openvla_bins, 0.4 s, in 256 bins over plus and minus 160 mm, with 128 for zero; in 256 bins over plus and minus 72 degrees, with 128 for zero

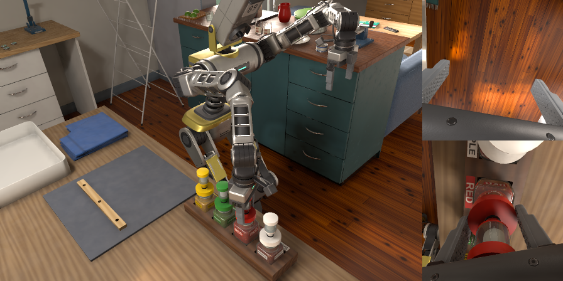R 101 211 1039, 8 82 56, -47 53 -71, 59. L 456 -212 1262, 8 83 56, 76 -41 51, 110. Base. Camera 894, -8 -83 -56

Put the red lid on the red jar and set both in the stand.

129 137 135 127 128 128 125 128 128 128 128 128 128 255 128 128 128
